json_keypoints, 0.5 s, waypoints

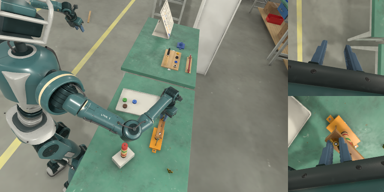R 485 -486 159, 0 0 -100, -4 -100 0, 15. L 558 396 308, 47 14 -87, 29 -96 0, 41. Base. Camera -183 -763 1045, 58 38 -72, 66 -74 14
{"right": {"points": [484.5, -486.5, 279.1, 485.6, -469.1, 159.1, 484.2, -503.9, 159.1]}, "left": {"points": [501.5, 379.4, 412.4, 566.3, 367.4, 307.5, 548.9, 425.6, 307.8]}, "base": [0.0, 0.0, 0.000]}

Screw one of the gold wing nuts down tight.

{"right": {"points": [484.6, -486.2, 279.1, 493.8, -481.8, 159.1, 476.1, -491.1, 159.1]}, "left": {"points": [501.5, 379.6, 412.5, 566.2, 367.4, 307.7, 548.9, 425.6, 307.8]}, "base": [0.0, 0.1, 0.000]}
